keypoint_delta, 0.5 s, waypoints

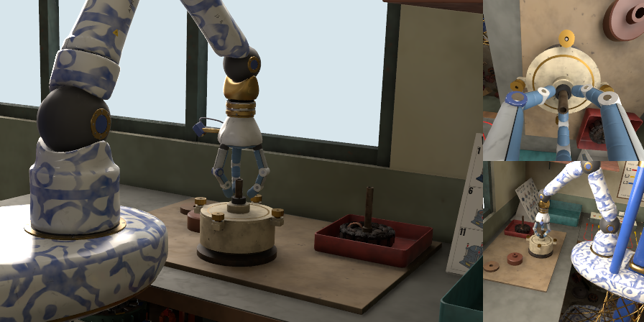R 4 326 1410, 0 100 0, 79 0 61, 33, tips 0 -23 147, 20 11 147, -23 13 147. Base. Camera 473, 1 19 98, 100 -3 0

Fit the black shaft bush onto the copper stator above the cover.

R501496500509501506492501493t500506500i494497500m508495500 B500500500
